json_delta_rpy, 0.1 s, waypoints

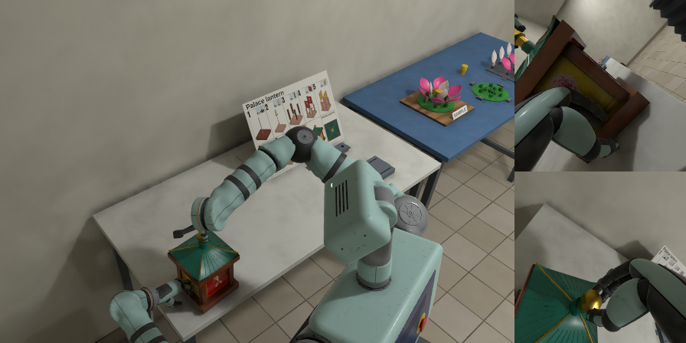R 501 14 230, 0 0 -100, 75 -66 0, 17, tips 8 24 104, 17 56 105, 3 52 104. L 513 99 29, -5 -43 -90, 15 89 -43, 26, tips 13 -20 104, 18 -59 105, 3 -58 105. Base. Camera -89 597 1167, 44 -61 -66, -80 -60 2

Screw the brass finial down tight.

{"right": {"position": {"x": 2.3, "y": 0.9, "z": -0.8}, "rotation": {"roll": 0.1, "pitch": 0.1, "yaw": -1.0}, "grip": 0.03, "thumb": {"thumb_x": 14.6, "thumb_y": 27.9, "thumb_z": -11.9}, "index": {"index_x": -1.0, "index_y": -21.4, "index_z": -8.0}, "middle": {"middle_x": 1.1, "middle_y": -6.0, "middle_z": -2.7}}, "left": {"position": {"x": -0.5, "y": -2.1, "z": -13.3}, "rotation": {"roll": 1.4, "pitch": 0.9, "yaw": 0.4}, "grip": 0.36, "thumb": {"thumb_x": 0.1, "thumb_y": -0.7, "thumb_z": 0.1}, "index": {"index_x": 0.0, "index_y": -0.1, "index_z": 0.0}, "middle": {"middle_x": 0.0, "middle_y": -6.0, "middle_z": 4.0}}, "base": {"forward": 0.1, "left": 0.0, "turn_left": 0.0}}
